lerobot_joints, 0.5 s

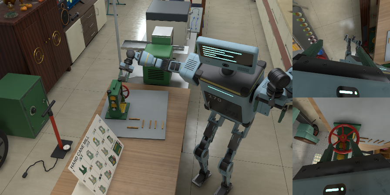R joints -14 57 78 63 99 -91 -99, 238 -782 170, 72 21 -66, -54 77 -35, 52. L joints 20 130 41 103 -42 106 -142, 348 333 494, 0 0 -100, 0 -100 0, 110. Torso joints 419. Base. Camera 1456 561 1390, -58 -53 -62, -65 76 -3
{"right_j1.pos": -14.1, "right_j2.pos": 57.2, "right_j3.pos": 77.7, "right_j4.pos": 62.9, "right_j5.pos": 99.2, "right_j6.pos": -90.7, "right_j7.pos": -98.7, "right_grip.pos": 47, "left_j1.pos": 19.6, "left_j2.pos": 129.8, "left_j3.pos": 41.5, "left_j4.pos": 103.2, "left_j5.pos": -41.7, "left_j6.pos": 105.7, "left_j7.pos": -142.3, "left_grip.pos": 100, "t1.pos": 418.6, "forward.pos": 0.0, "left.pos": 0.0, "turn_left.pos": 0.0}

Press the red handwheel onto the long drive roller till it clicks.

{"done": true}
